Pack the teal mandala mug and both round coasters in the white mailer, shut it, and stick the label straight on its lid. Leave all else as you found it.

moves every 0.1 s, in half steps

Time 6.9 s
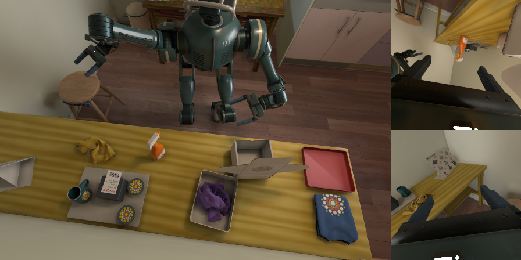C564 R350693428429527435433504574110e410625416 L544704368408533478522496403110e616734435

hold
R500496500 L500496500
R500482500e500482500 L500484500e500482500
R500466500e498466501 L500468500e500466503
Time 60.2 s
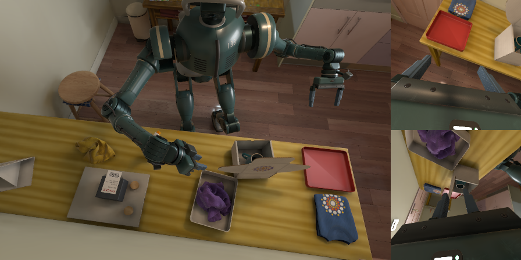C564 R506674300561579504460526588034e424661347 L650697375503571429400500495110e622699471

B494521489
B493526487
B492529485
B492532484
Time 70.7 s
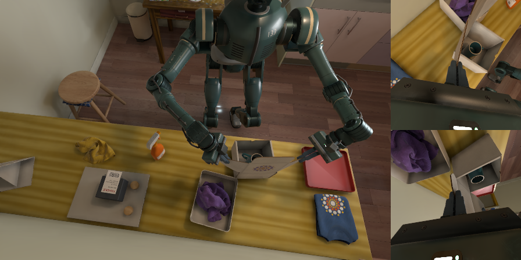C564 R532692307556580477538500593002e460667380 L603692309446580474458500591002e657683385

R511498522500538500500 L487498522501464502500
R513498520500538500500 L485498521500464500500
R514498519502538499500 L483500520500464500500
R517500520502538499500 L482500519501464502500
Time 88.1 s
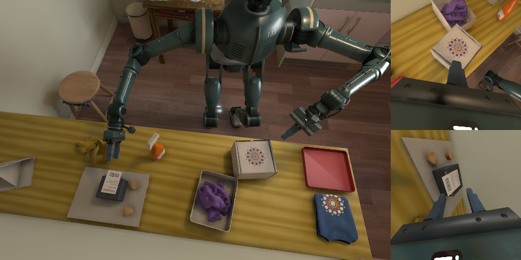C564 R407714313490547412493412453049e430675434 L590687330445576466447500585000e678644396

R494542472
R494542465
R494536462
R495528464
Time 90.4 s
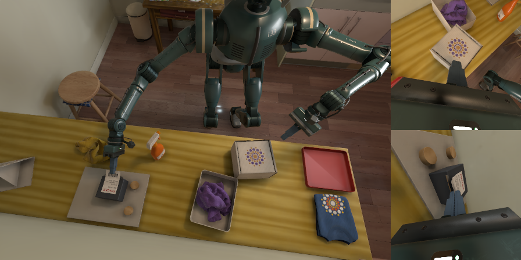C564 R405722301490547412493412454000e440688418 L589688329445576466447500585000e678644396

R501436502 L496506498
R507426502500498500500 L496508498
R528422504500490500500 L496508495
R552424503498480501500 L496508495
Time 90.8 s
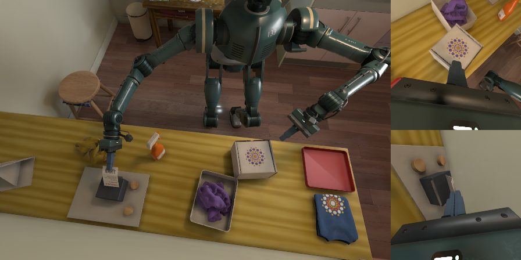C564 R409706302494547412495412453000e435681421 L588689329445576466447500585000e677645395

R576434506498472501500 L496508498
R596444508499466498500e486476518 L495508496
R603448508499464498500 L495508496
R604450510499464498500 L495508496
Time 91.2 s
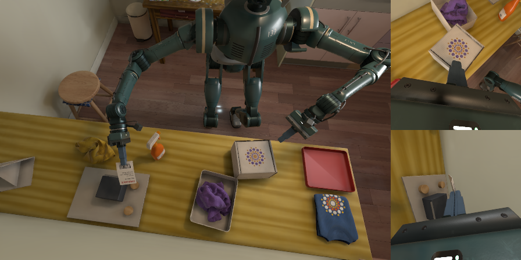C564 R430693303516546413507411454000e432676425 L587691328445576466447500585000e676645393

R603450511499462498500 L496508498
R603450511497462500500 L496506498
R604452510497462500500 L495506496
R606460511498464497500 L495508496
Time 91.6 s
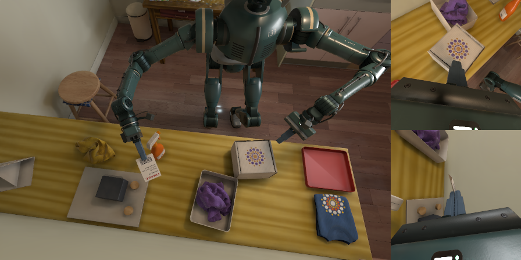C564 R453682305541545420518410459000e433676423 L586693327445576466447500585000e676646392

R608470512496464495500 L495508496
R612480514495462496500 L493508498502500499500
R612492514494462495500 L494508499
R612502514492464493500 L496508498
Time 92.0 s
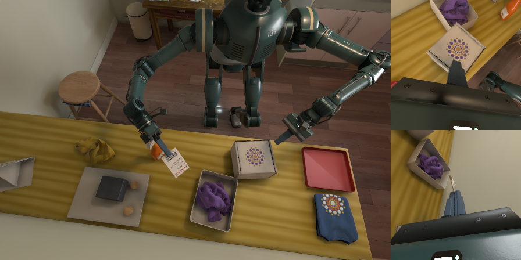C564 R478679308563540433525408469000e437681417 L585694327445577466447499585000e674647391

R612512514492466493500 L496508495
R610522513491468492500e531536472 L495508496
R607528513493468490500 L495508496e498496497
R605530514493468490500 L495508496
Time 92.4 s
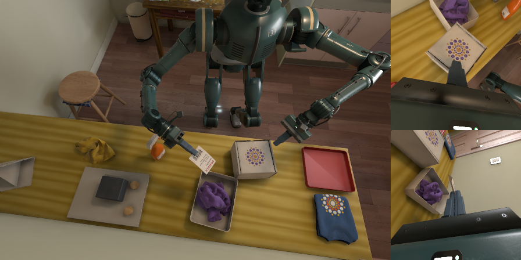C564 R503683311580531449525405482000e444689410 L584696326445577466447499585000e673647390

R605530514492468489500 L495506496
R605532514494470489500 L496508498
R604532515494470489500 L496506498
R604530515496468488500 L496508498
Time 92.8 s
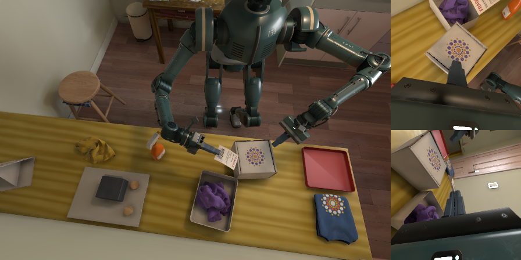C564 R526690314592522469520402492000e456697403 L583698325445577466447500585000e672647389

R604532515496468488500 L495508496
R604530515496470488500 L495508496
R602530516496470488500 L495508496
R599530516499470488500 L495508496
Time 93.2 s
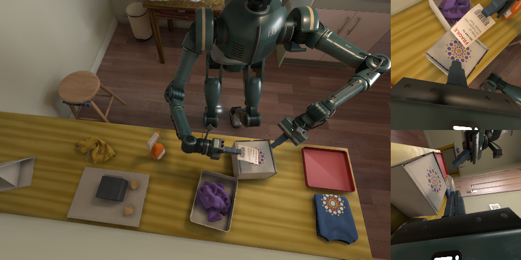C564 R550697318599512491512401499000e472703395 L582699324445577466447499585000e671648388

R587526513500474490500 L496506498
R567522510500480493500 L497504500
R536512505499488496500
L500502500
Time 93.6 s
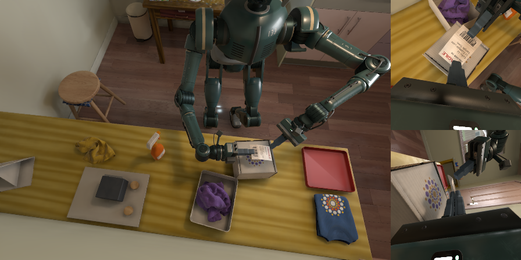C564 R562701320600507504507400500000e485703389 L581700324445577466447499585000e671648387

hold
hold
R497510500501502504500 L490510493
R493522500500502510500 L479522485
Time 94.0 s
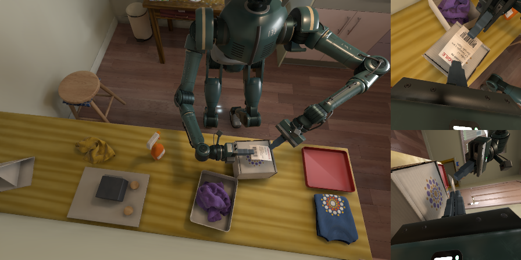C564 R561702320600509504509400500000e484703389 L580702323445577466447499585000e670649387

R489532498500500513500 L471532481
R489534498501500514500 L467534479
R490530500500500513500 L472536483
R492524499498500511500 L480534487497498500500
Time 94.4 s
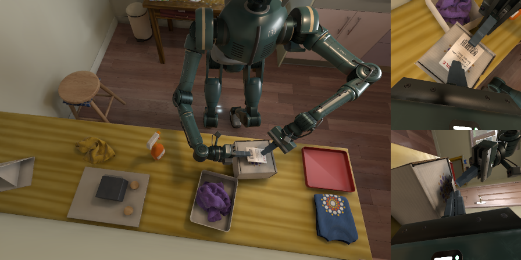C564 R559709319598519504519402501000e483702389 L574710319446577466447500585000e664653381

R497514500 L490530493e484508489
L496526498500500500500
R500502500 L500520500
L503518500
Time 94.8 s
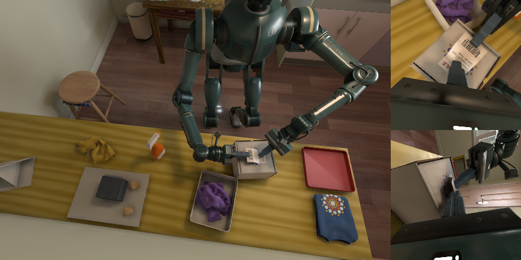C564 R559710319598521503521402501000e482702389 L572714319445576465447500585000e662654380

hold
hold
R497500500503500500514
hold
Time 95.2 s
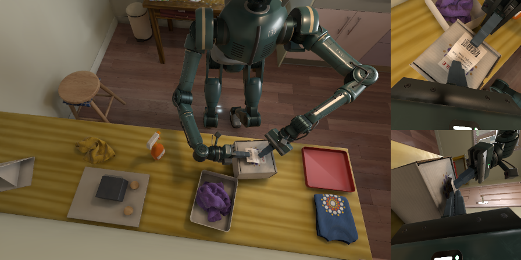C564 R559710319598521503521402501006e482702389 L572714319445576465447500585000e662655380

hold
hold
hold
R502502499
